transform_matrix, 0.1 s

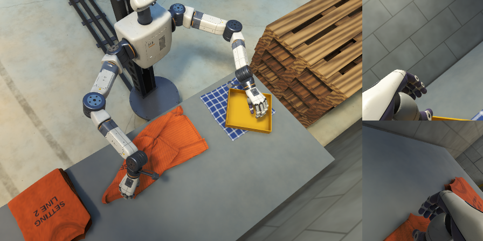R 629 -616 874, 0 0 -100, 30 -95 0, 32, tips 15 23 124, 21 71 125, 4 70 125, -12 70 122, -27 73 109. L 794 96 951, 53 -20 -82, -77 29 -57, 32, tips 15 -23 124, 21 -71 125, 4 -71 125, -12 -71 122, -28 -73 109. Base. Camera 864 -555 2006, -28 29 -91, 70 71 2
right matrix: 0.953 0.303 -0.001 0.629 0.303 -0.953 0.002 -0.616 -0.001 -0.002 -1.000 0.874; gripper: 0.032; thumb: 0.015 0.023 0.124; index: 0.021 0.071 0.125; middle: 0.004 0.070 0.125; ring: -0.012 0.070 0.122; little: -0.027 0.073 0.109
left matrix: -0.353 -0.769 0.533 0.794 -0.936 0.291 -0.200 0.096 -0.002 -0.569 -0.822 0.951; gripper: 0.032; thumb: 0.015 -0.023 0.124; index: 0.021 -0.071 0.125; middle: 0.004 -0.071 0.125; ring: -0.012 -0.071 0.122; little: -0.028 -0.073 0.109
base: 0.000 0.000 0.000

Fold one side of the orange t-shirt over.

right matrix: 0.972 0.236 -0.001 0.632 0.236 -0.972 0.002 -0.595 -0.001 -0.002 -1.000 0.865; middle: 0.004 0.071 0.125; ring: -0.012 0.071 0.122
left matrix: -0.353 -0.769 0.533 0.794 -0.936 0.291 -0.200 0.097 -0.002 -0.569 -0.822 0.951; ring: -0.012 -0.071 0.121; little: -0.027 -0.072 0.109
